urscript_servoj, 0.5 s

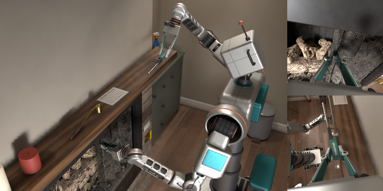R joints 116 14 -60 67 -115 127 -70, 525 -12 1462, 11 50 -86, 99 2 14, 28. L joints 11 21 13 100 -144 54 136, 700 423 999, 93 -24 -28, -25 -97 -1, 14. Torso joints 370. Camera -143 1505 2221, 40 -74 -54, -88 -47 0
servoj([2.0262, 0.2519, -1.0431, 1.1746, -2.0044, 2.2192, -1.2228]) # right
rq_move(206) # right
servoj([0.1920, 0.3685, 0.2196, 1.7419, -2.5055, 0.9484, 2.3669]) # left
rq_move(231) # left
set_torso([0.370])

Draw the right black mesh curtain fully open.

servoj([2.0252, 0.2532, -1.0421, 1.1746, -2.0042, 2.2182, -1.2229]) # right
rq_move(255) # right
servoj([0.1905, 0.1725, 0.0809, 1.8642, -2.8214, 0.9615, 2.5192]) # left
rq_move(255) # left
